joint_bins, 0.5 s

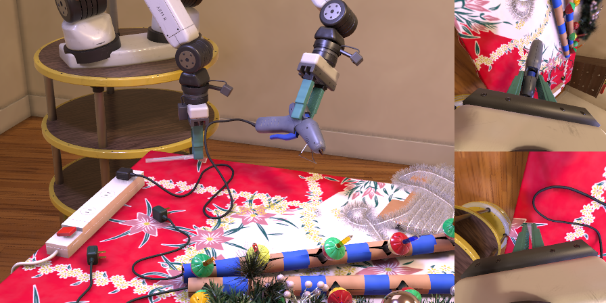R joints -8 52 9 102 -31 32 -35, 586 -7 33, 0 1 -100, 97 -24 0, 10. L joints 23 56 21 66 16 48 -2, 812 169 178, 31 -55 -78, 27 -73 63, 33. Camera 2251 -688 825, -83 38 -40, 42 91 -1

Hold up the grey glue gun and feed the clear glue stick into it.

158 98 166 146 133 116 82 0 128 128 128 128 128 128 128 58
